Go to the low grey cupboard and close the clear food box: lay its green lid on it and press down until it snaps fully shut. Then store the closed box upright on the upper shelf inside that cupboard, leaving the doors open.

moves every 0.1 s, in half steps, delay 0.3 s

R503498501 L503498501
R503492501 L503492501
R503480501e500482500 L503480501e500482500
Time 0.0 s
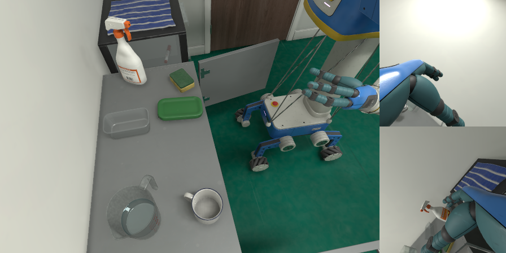C556 R515582488471503404409530529096t515488623i521606624m504606625e588643556 L561597340415492551545538581096t515512623i521394624m504394625e666654381

R503462501e500464500 L503462501e500464500
R503446501e498452501 L503446501e501452497
R503442501e493448500 L503442501e503450493
R503442501e494448502 L501442502e501450494
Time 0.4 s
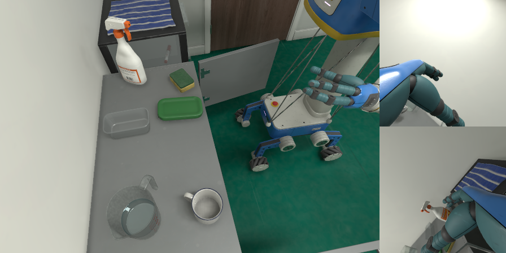C556 R515578488471503404409530529096t515488623i521606624m504606625e588639556 L561593340414492551545538581096t515512623i521394624m504394625e666650381

R501448502e498452501 L501448502e500452500
R503452501e501454502 L501450502e498454501
R504458502e506458498 L504458502e499456506
R504470502e513470498 L504470502e496466512
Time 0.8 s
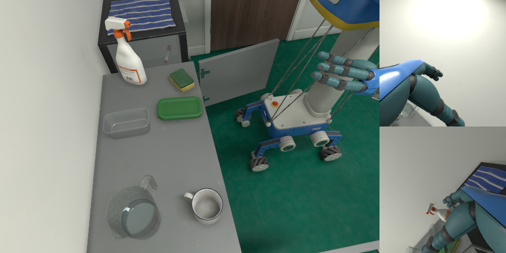C556 R515567488471503404409530529096t515488623i521606624m504606625e587629556 L561582340414492551545538581096t515512623i521394624m504394625e666640380

Le497482509
hold
hold
hold
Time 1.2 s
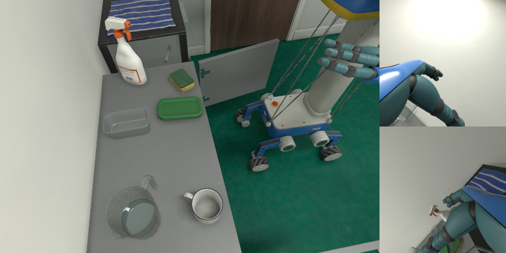C556 R516562488471503404409530529096t515488623i521606624m504606625e589623556 L561577340414492551545538581096t515512623i521394624m504394625e666633382

hold
hold
B504505498
B512514494
B522526489
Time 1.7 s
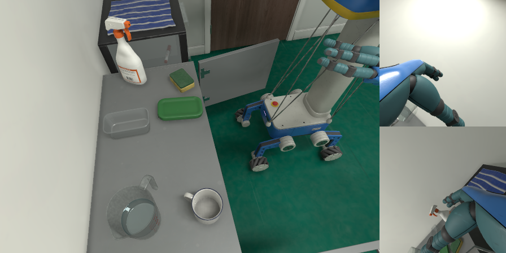C556 R515562488471503404409530529096t515488623i521606624m504606625e588623556 L561577340415492551545538581096t515512623i521394624m504394625e666634381

L494506485 B531535485
B537542482
R495498482 B540545481
B540545480
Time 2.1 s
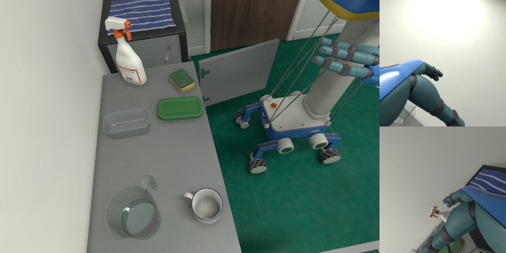C556 R512562486468502405410530531096t515488623i521606624m504606625e584623547 L554575336416492553546539580096t515512623i521394624m504394625e656634370

B538543481
B534538483
B527531486
B519521490
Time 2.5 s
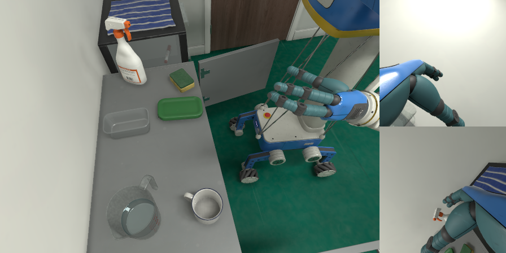C556 R497562469463503407412530536096t515488623i521606624m504606625e574623529 L531577317419492558551538577096t515512623i521394624m504394625e636634349

B509511495
hold
hold
hold
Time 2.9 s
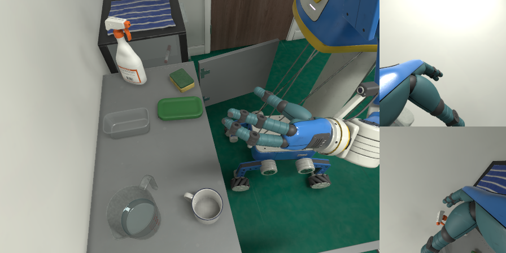C556 R488562461460504409413530540096t515488623i521606624m504606625e569623521 L516578308421492561554538575096t515512623i521394624m504394625e626634338

hold
hold
hold
hold
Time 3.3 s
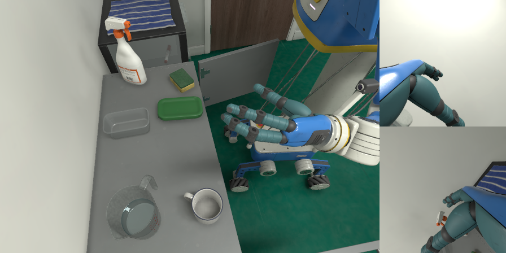C556 R489562463459503409413530539096t515488623i521606624m504606625e570623521 L517576311421492561554539575096t515512623i521394624m504394625e626634339

hold
hold
hold
hold
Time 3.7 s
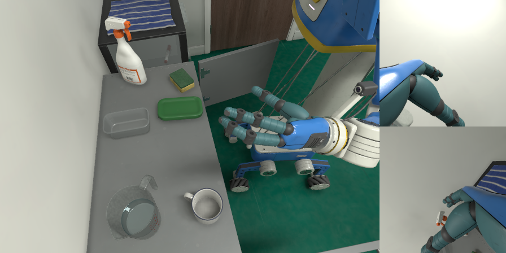C556 R489562462460503409413530539096t515488623i521606624m504606625e569623521 L517577309421492561554538575096t515512623i521394624m504394625e626634338

Lt500502500i500497499m500499500
Lt500509496i500490495m500494497
Lt500516491i500484490m500490493
Lt503519487i500481487m500481487
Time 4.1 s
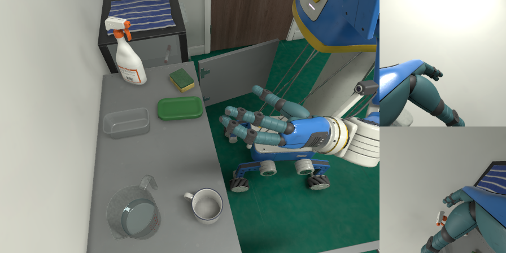C556 R489562462460503409413530539096t515488623i521606624m504606625e569623521 L517577309421492561554538575096t515512623i521394624m504394625e626634338

Lt500516488i500484487m500482487
Lt500510491i500491491m500487490
Lt498504495i500496495
Lt497501498m500497498
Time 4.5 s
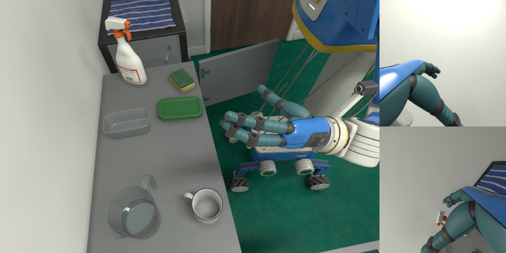C556 R489562462460503409413530539096t515488623i521606624m504606625e569623521 L517577309421492561554538575096t517530613i521377614m504379616e626634338

Lt500498501i500502502m500502502
L498502504501498497500t501491508i500511510m500512510
L492508510499496496500t501489509m500513510
L480520521500494490500t500490508i500513509m500513509
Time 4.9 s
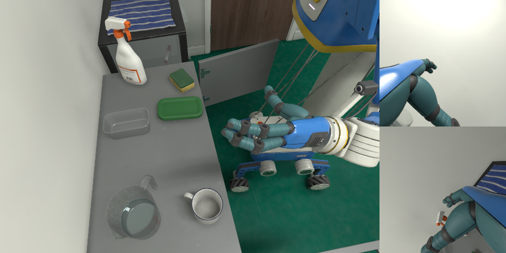C556 R489562462460503409413530539096t515488623i521606624m504606625e569623521 L517577309421492561554538575096t514536607i521371607m504370609e626634338

L468532532499490484500t500492505m500506504
L458544541500486478500i500506504m500505503e499506513
L449552550499482474500t500496502i500503502
L441560555500478471500t500496502e446536566
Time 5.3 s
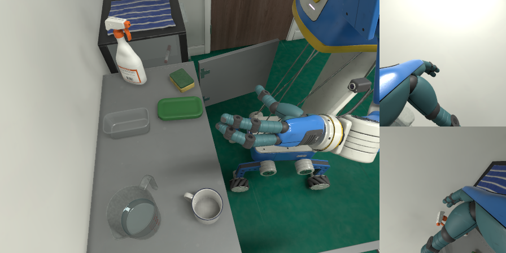C556 R489562462460503409413530539096t515488623i521606624m504606625e569623521 L514580312419496558553535577096t515525616i521384618m504384620e628632338

L437566560499476467500t500498501i500506502m500503501e441534572
L441568562498476465500t500505497i500501500m500500501e444526570
L447570561497476463500t500501499i500501500m500501500e446522566
L452570560497476463500t500489503i500506502m500504501e452514560
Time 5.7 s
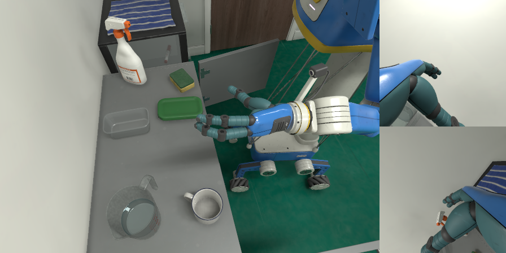C556 R489562462460503409413530539096t515488623i521606624m504606625e569623521 L502592322413511548549527583096t515519619i521388621m504388622e620638349

L457570561499474464500t500478506i500514504m500508501e455510551
L461568563499474464500t501475505i499516504m500509501e457506539
L465568563498476465500t500508498i500492497m500495499e458506527
L471564564497476463500e455504512
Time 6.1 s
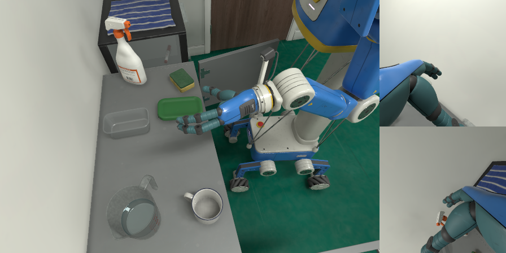C556 R489562462460503409413530539096t515488623i521606624m504606625e569623521 L491607334412533533540516590096t515514620i521394622m504391623e610642361

L477564565497476463500e449502496
L482560566498476465500e442502486
L486560568499476464500e433500480
L490556570499476464500e422496486
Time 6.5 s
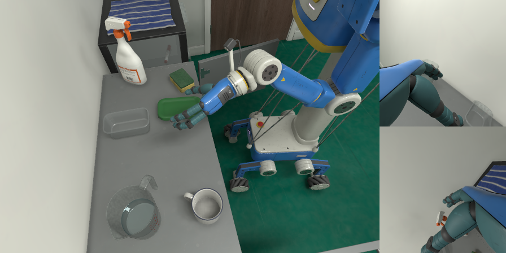C556 R489562462460503409413530539096t515488623i521606624m504606625e569623521 L485622347418554518527509596096t515515621i521391621m504389622e601642365

L492552573499476464500e417492496
L497550573499478464500e422490520
L499546573501478466500e429486542
L503538568500480468500e435484540
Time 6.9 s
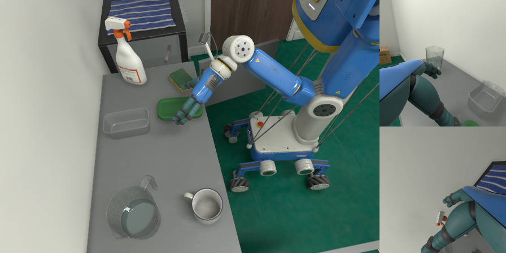C556 R489562462460503409413530539096t515488623i521606624m504606625e569623521 L482635360431572505512505599096t515518620i521389620m504388622e587642363

L505530560499482474500e440482526
L503522544501488480500e451484514
L502516528501492487500e466488507
L502508513502496492500e478494503
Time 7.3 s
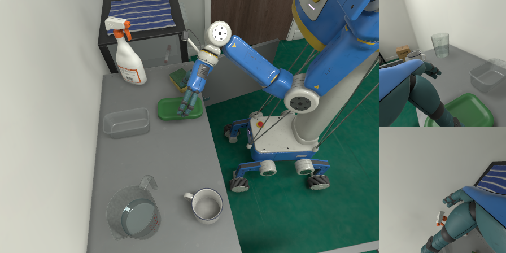C556 R489562463460503409413530539096t515488623i521606624m504606625e569623521 L483644374449586495498505600096t515518620i521389620m504387622e574639369

Le488496501
L503498501
L503498498500500500500
hold
